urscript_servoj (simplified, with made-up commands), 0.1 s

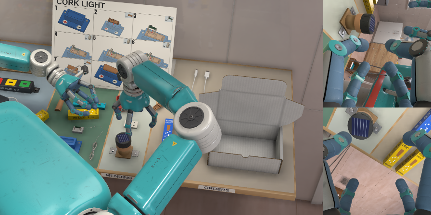R joints 112 23 -84 87 110 -82 145, 406 41 158, 0 1 -100, 49 -87 0, 84, tips 0 -49 123, 49 0 123, 0 49 123, -49 0 123. L joints 27 87 -40 126 -25 34 -41, 364 201 125, 15 -94 -31, 73 -11 68, 33, tips 0 23 123, 23 0 123, 0 -23 123, -23 0 123. Torso joints 360. Base. Camera -279 -766 1320, 48 49 -72, 72 -69 1
right: servoj([1.9590, 0.4087, -1.4578, 1.5166, 1.9213, -1.4244, 2.5305])
right: rq_move(84)
right: set_thumb([0.000, -0.049, 0.123])
right: set_index([0.049, 0.000, 0.123])
right: set_middle([0.000, 0.049, 0.123])
right: set_ring([-0.049, 0.000, 0.123])
left: servoj([0.4785, 1.5106, -0.6912, 2.1963, -0.4410, 0.5889, -0.7183])
left: rq_move(188)
left: set_thumb([0.000, 0.023, 0.123])
left: set_index([0.023, 0.000, 0.123])
left: set_middle([0.000, -0.023, 0.123])
left: set_ring([-0.023, 0.000, 0.123])
set_torso([0.360])
set_base([0.000, 0.000, 0.0000])

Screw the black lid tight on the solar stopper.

halt
